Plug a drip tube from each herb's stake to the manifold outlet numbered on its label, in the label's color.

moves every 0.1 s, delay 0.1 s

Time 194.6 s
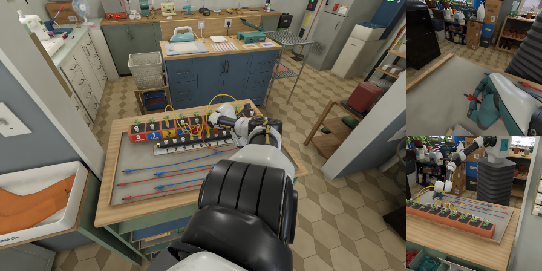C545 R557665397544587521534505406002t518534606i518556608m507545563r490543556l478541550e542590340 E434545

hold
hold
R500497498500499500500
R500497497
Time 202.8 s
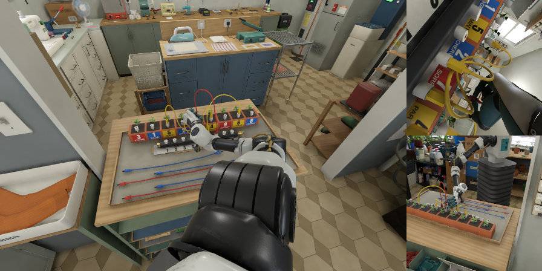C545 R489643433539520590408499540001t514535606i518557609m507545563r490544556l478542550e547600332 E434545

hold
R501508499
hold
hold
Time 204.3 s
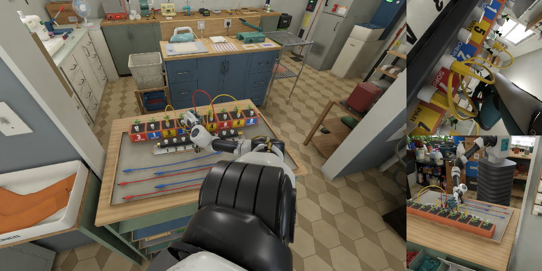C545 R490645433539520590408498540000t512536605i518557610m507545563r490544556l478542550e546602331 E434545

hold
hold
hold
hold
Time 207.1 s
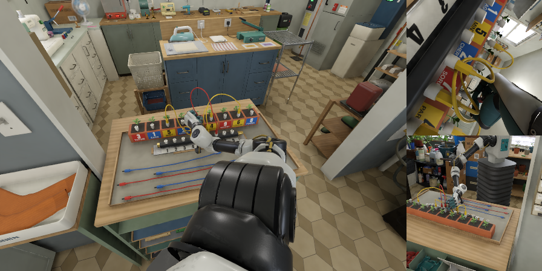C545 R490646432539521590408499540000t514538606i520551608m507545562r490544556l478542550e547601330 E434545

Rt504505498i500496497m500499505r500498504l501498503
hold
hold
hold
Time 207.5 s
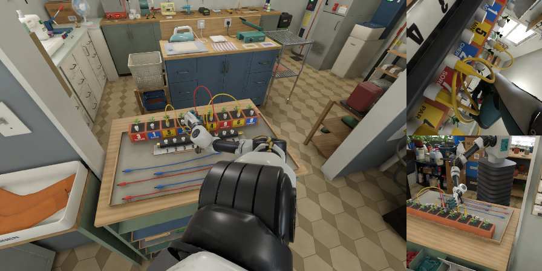C545 R490646432539521590408499540000t515538606i520551609m507544567r490541559l478540553e547601330 E434545

Rt503507497i501493496l500500501
R499498499500502500500
R499498500500506500500t503508496i501492495m500500499r500500499l501500500
R498498500501509500500
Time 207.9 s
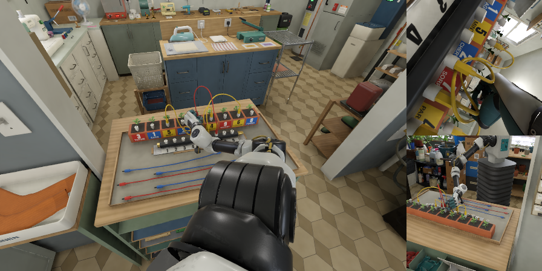C545 R490646432541521589409499542000t515538606i520551609m507544567r490541560l478540554e546601330 E434545

R498498500501510500500t503509496i501491494l501501499
R499498499500508500500t503510495m500500499r500501499l500501499
R499498499i500490493m500500498r500501498l500501499
R499498499500501500500t504511494i502490492l500501499
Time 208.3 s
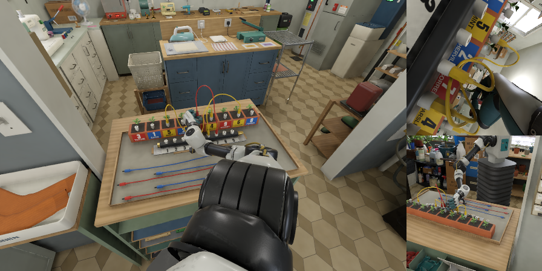C545 R491646432552521583415499553000t515538606i519551609m507544566r490542559l478541553e541607328 E434545

hold
Rm500501498r500501498l500500499
hold
hold
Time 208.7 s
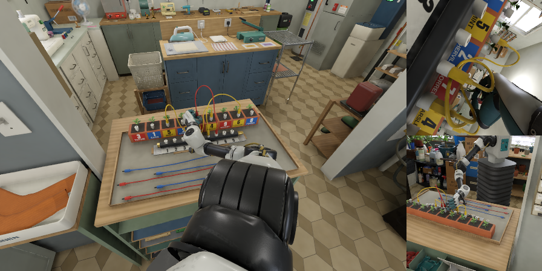C545 R491646432552521583415499553000t515538606i520551608m507545563r490543557l478542552e540608328 E434545

hold
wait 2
R499499500502502502500
R499500501503504504500
R498502502504505505500
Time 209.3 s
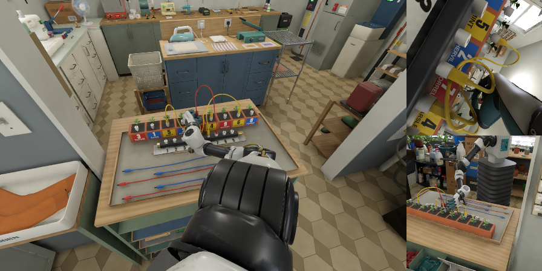C545 R491646432553521582417496555000t515538606i520551608m507545563r490543556l478541552e540608328 E434545

R497501502504504505500
R498500500503503503500
R499498499501501501500
R500498499
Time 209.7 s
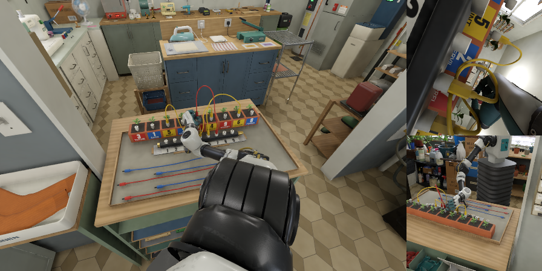C545 R490647433556520580420489559000t515538606i520551608m507545563r490543556l478541552e535612326 E434545

hold
hold
hold
hold
R500498499502502502500
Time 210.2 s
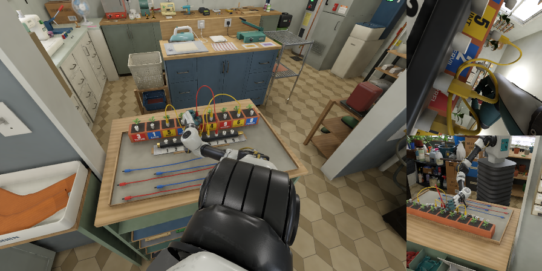C545 R490647433556520580420489559000t515538606i520551608m507545563r490543556l478541552e535612326 E434545

R500498500504504504500
R499500499503503503500
R498501498
R499502498
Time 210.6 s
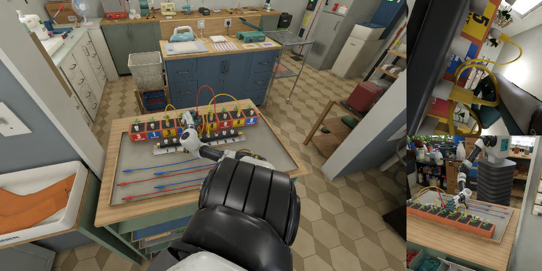C545 R490647433558520579423484561000t515538606i520551608m507545563r490543556l478541552e533613326 E434545

R499503497t504514493i502487491l500500499
Rt505516491i503485489
R499503497t505518489i504483487
Rt505520487i504481485
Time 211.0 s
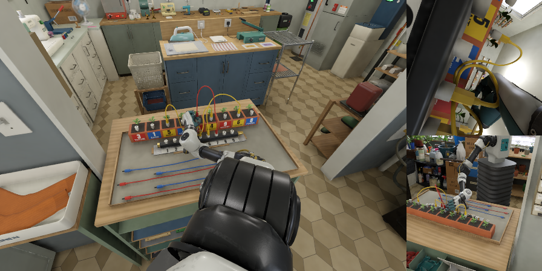C545 R490648433558520579423484561000t515539606i519551609m507545563r490543556l478541551e532613326 E434545

Rt506522485i505480482
R499504498t506522484i505479481
hold
Rt507520486i505480483
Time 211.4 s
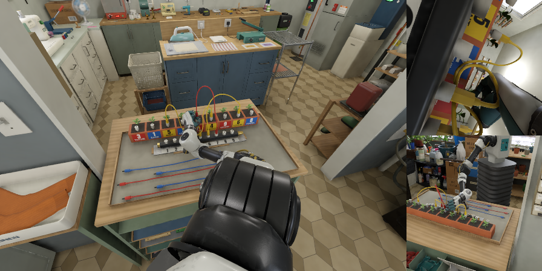C545 R490648434558520579423483561000t514540606i519551609m507545563r490543556l478541551e531614326 E434545

Rt506517489i504482486l501500501
R499505497t505515491i503485489m500499501r500499501
Rt505512493i503487491m500499502r500499502l501500502
Rt504509495i502490493m500499503r500499503
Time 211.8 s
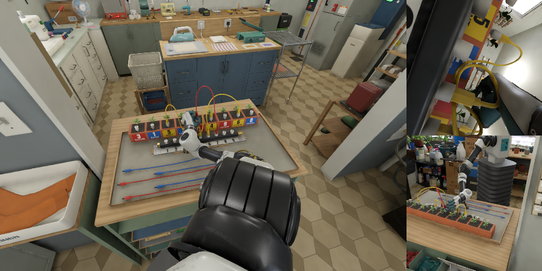C545 R490648434558520579423483561000t514540606i519551609m507545563r490543556l478541551e531614326 E434545

Rt504506497i501493495m500500504r500499503l501499502
R500503497t504504498i501494496m500500504r500499503l501499503
R500497495
R500490491m500500503r500499502l500499502
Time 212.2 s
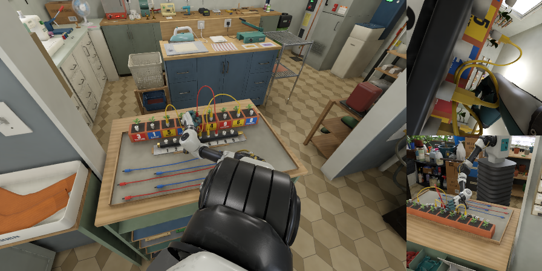C545 R490648433558520579423484561000t515539606i519552609m507544568r490541560l479540554e532614326 E434545

R503484480t503506497i502492495
R506483467501500500500m500500501
R507486456499500503500t503507496i502491494m500500499r500500499
R506488452496501506500t502508496r500501499l501501499
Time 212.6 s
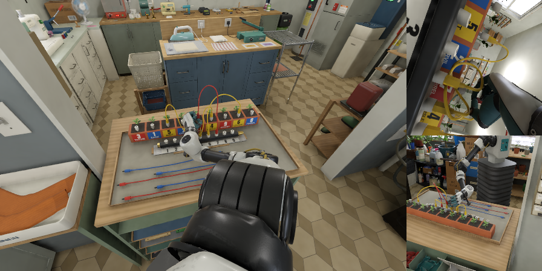C545 R492644424558520579423484561000t516539607i521552609m507544570r490541562l478539556e542610324 E434545

R502493455491503513500
R495498463487504519500t503509495i502490493
R488502470484505522500t503510495
R484505475484505523500i502489492
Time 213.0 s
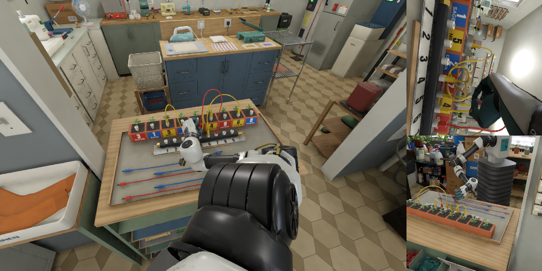C545 R492642405553545572429477567000t516539606i519552609m507544569r490541561l479540555e553603324 E434545

R481507479484505523500t503511494i502489492
R480508483484505522500t503512494i502488492m500500499r500500499
R480509485484504522500m500500497r500501498l500501498
R480509486484504523500r500500497
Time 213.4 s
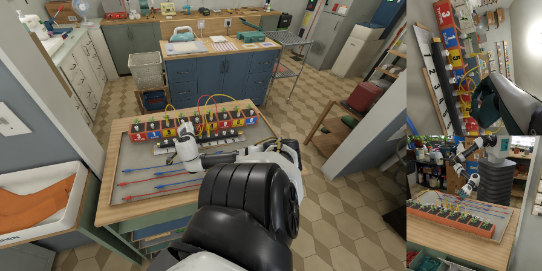C545 R485647396539573556442473577000t516539606i519552609m507544568r490542561l479540555e555598327 E434545

R481509487484504523500m500500497r500501497l500500498
R481509487484504522500t504514492i503486490m500500497l500501498
R480509486484504522500t504513493i503487491m500501498r499501498
R480509485484504523500t504515491i503485489m500501498
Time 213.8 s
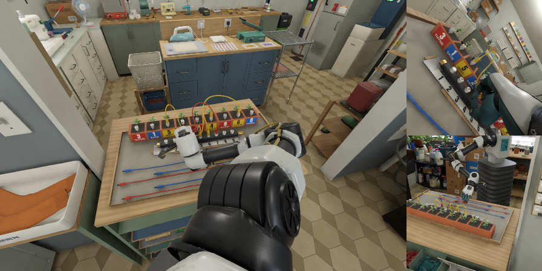C545 R475653389510595531458476587000t516539606i519551609m507544564r490543557l478542552e555589333 E434545

R480510485484504523500t504516490i503485488
R479511485484505523500i503484488
R478513485484505523500t505517489i504484487m500500501l500499500
R477514484484504522500r500500501l500499501
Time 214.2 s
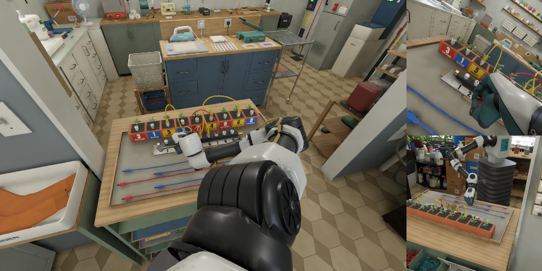C545 R466657382481598511469484594000t515539606i520551609m507545563r490543556l478542551e556585335 E434545

R479517485485503521500t505518489i504483487
R481519486488503519500t505518488i504483486
R488520491492502512500t505519488i504482486
R493518495496501506500t506519487i505482485
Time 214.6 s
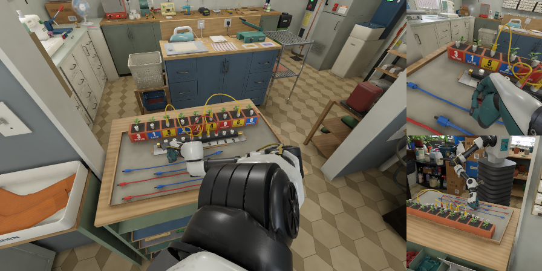C545 R455666375450586491478498598000t515539606i519551609m507545564r490543557l478541552e556602323 E434545

R497515498498501503500t505518488i504483486r500500499l501500499
R499512499t505514491i503487490m500500499r500501498l500501498
R500506500t504511494i502490494
Rt503508497i501494497m499500500r500500501l501500500
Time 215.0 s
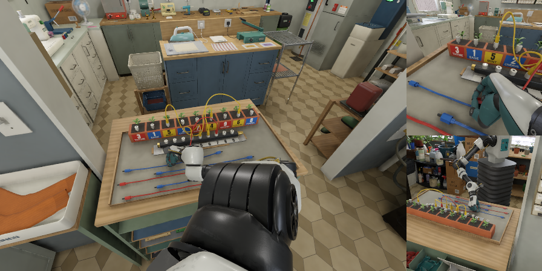C545 R454671374446584489479500598000t515539606i519551608m507545564r490543556l478541551e553610317 E434545

Rt503506497i500496498m500499503r500499503l501499503
R501502501t503506497i501496498m500499505r500498504l501498504
Rm500499505r500498504l501499504
Rt502506497i501496498m500500502r500500502l500500502
